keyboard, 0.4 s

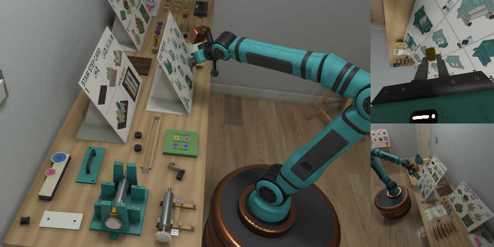R 104 794 1304, -45 67 60, -80 1 -60, 22. Camera 1783, 6 66 75, 100 -9 0

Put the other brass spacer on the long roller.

> a27 r11 s92 q8 x22
